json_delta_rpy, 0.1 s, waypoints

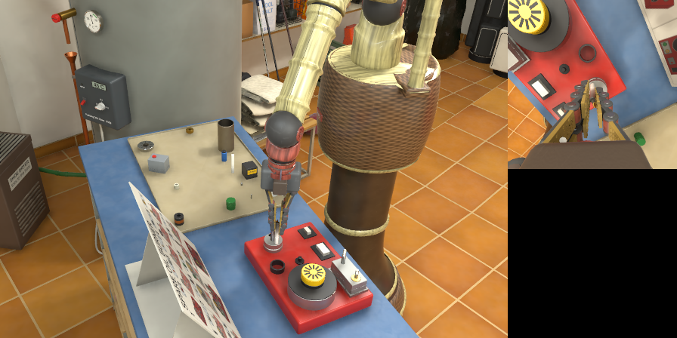R 455 550 144, 0 -1 -100, 97 -24 0, 8. Base. Camera 685 1513 997, -14 -81 -57, -99 15 2

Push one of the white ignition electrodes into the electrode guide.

{"arm": {"position": {"x": 0.1, "y": -0.3, "z": -2.9}, "rotation": {"roll": 0.1, "pitch": -0.9, "yaw": 0.0}, "grip": 0.00}, "base": {"forward": 0.7, "left": 0.3, "turn_left": 0.0}}
